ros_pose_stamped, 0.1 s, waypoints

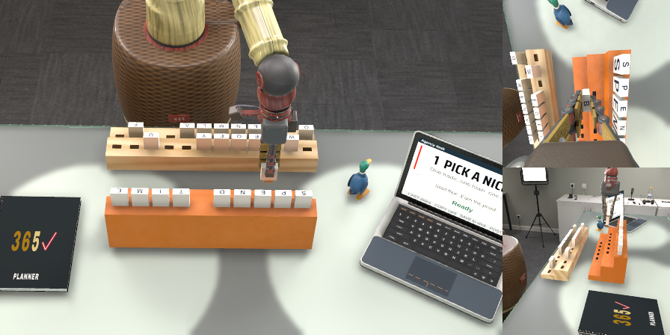R 651 197 174, -1 0 -100, 100 -6 -1, 15. Camera 1821 -1 1590, -63 9 -77, 8 100 4
pose: {position: {x: 0.6512, y: 0.1970, z: 0.1742}, orientation: {x: -0.729, y: -0.684, z: 0.001, w: 0.003}}
gripper: {position: 0.0148}

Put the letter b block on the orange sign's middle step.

pose: {position: {x: 0.6739, y: 0.1790, z: 0.1422}, orientation: {x: -0.730, y: -0.683, z: 0.001, w: 0.001}}
gripper: {position: 0.0079}
